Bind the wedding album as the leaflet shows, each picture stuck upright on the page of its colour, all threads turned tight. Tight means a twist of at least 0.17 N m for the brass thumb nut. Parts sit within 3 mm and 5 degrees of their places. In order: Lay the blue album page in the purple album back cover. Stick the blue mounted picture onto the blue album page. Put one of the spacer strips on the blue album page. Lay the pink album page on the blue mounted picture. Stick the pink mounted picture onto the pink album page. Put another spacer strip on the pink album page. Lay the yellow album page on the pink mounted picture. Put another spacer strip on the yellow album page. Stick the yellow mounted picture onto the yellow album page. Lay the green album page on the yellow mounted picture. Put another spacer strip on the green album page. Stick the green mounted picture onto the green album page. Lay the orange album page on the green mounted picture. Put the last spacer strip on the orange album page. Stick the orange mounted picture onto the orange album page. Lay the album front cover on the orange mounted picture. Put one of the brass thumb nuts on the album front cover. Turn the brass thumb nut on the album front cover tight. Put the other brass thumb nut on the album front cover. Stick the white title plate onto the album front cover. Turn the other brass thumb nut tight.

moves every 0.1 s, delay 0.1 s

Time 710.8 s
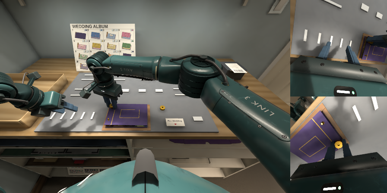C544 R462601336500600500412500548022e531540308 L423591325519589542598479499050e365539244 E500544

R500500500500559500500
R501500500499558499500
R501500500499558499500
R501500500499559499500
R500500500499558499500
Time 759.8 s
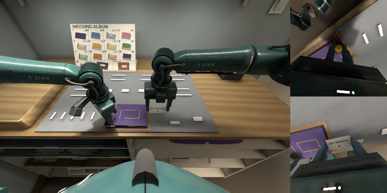C544 R513595327500600500600500500072e584530307 L462601319500600500433500574022e393526294 E500544

L500500500500528500500
L500500499500520500500
hold
hold
L501500499500503500500
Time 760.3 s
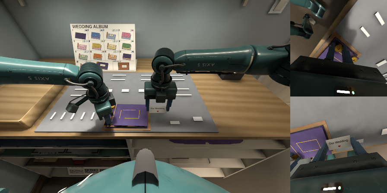C544 R513595327500600500600500500072e584530307 L462601319500600500454500589022e393527294 E500544

L501500499500504500510e503496501
hold
hold
hold
R499500500
R494500500 L500495500
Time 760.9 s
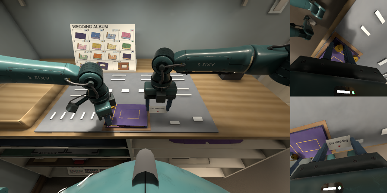C544 R513595327500600500600500500072e584530307 L462600319500600500457500590032e393526294 E500544

R487500500 L499489500500499500500
R477500500 L494485501500491500500
R467500500e471497508 L487485501500482500500
R459500499 L479491500500471500500
R456500500 L474497500500463500500
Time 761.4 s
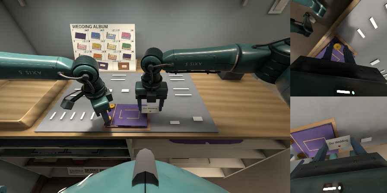C544 R503595327500600500600500500072e575530310 L459595319500600500445500583032e390524291 E500544

R462500500 L476500500499465501500
R470500500500500501500 L481500500500472501500e488499487
R480500500 L487500500500481500500e492498490
R487500500 L492500500500489500500
R494500500 L496500500500495500500
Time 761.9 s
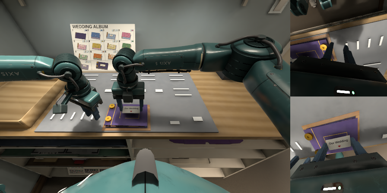C544 R484595327500600500600500500072e557531312 L448594319500600500409500540032e383524284 E500544

hold
hold
hold
hold
R500503500502501500500
R500507499503502500500
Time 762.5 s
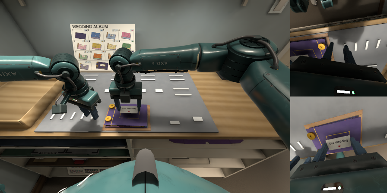C544 R483595327500600500600500500072e556531312 L447594319500600500407500536032e382524283 E500544

R500510499503502501500
R500512499503501501500
R500511500
R500507500501500500500
R500504500
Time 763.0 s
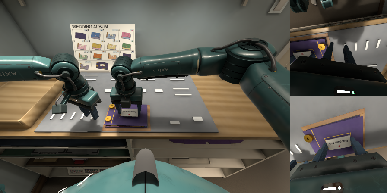C544 R483600327499600505600501498072e556532312 L447594319500600500407500536032e382524283 E500544

R500502500500500500511
hold
hold
hold
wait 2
R500497500
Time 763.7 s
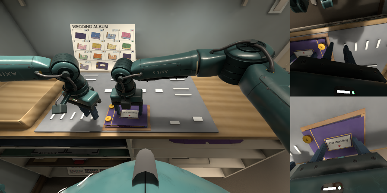C544 R483601327499600505600501498083e556533312 L447594319500600500407500536032e382524283 E500544

R500495500500500500463
R500495500
hold
hold
hold
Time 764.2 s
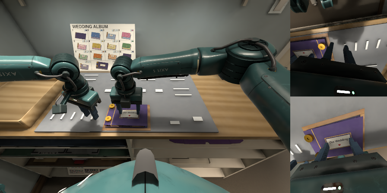C544 R483600327499600505600501498059e556532312 L447594319500600500407500536032e382524283 E500544

R500501500
R500503500
R500505500
R500505500
R500505500
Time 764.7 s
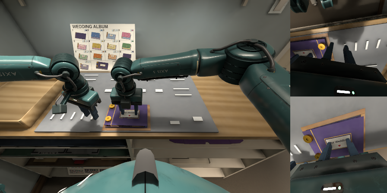C544 R483601327499600505600501498046e556533312 L447594319500600500407500536032e382524283 E500544

R500505500
hold
R500505500
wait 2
R501498500 L497495500
R504490500 L493488500
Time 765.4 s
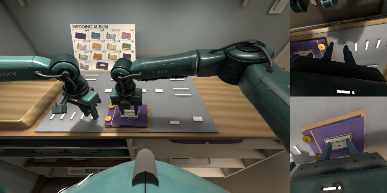C544 R483601327500600505600500498046e556533312 L447594319500600500407500536032e382524283 E500544

R514478500 L488479500
R525470500 L483472500
R537471500 L482471500
R545475500 L484475500
R548477500 L489482500
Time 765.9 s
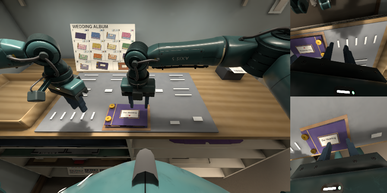C544 R496588327499600506600501498046e568527311 L439581319500600500407500536032e378523276 E500544

R547478500 L493489500
R542480500
R534483500 L499499500
R523488500 L500500500
R514494500
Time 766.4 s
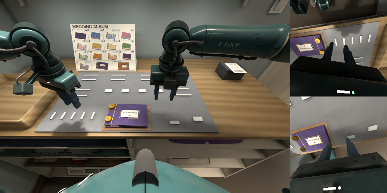C544 R518577327499600506600501497046e590522303 L436576319500600500407500537032e376522273 E500544

R507497500
R502499500
hold
hold
hold
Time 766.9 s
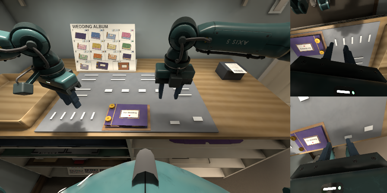C544 R521576327499600505600501498046e593522301 L436576319500600500407500536032e376522273 E500544

hold
hold
hold
hold
hold
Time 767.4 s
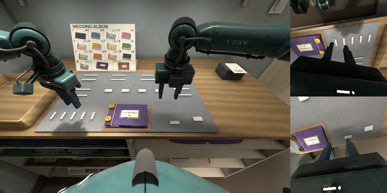C544 R521576327499600505600501497046e593522301 L436576319500600500407500537032e376522273 E500544

done
